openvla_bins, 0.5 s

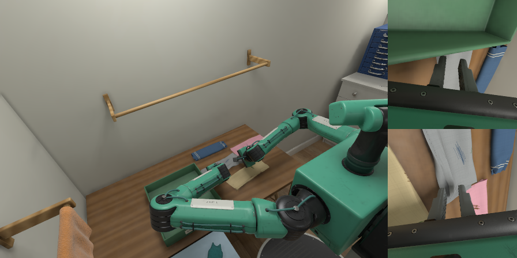R 282 192 1200, -19 31 93, -44 -87 20, 21. L 96 275 1130, -18 30 93, -44 -88 20, 22. Base. Camera 1730, -13 -79 -60

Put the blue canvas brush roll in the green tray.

127 112 112 102 138 120 81 128 111 113 102 138 121 83 128 128 128
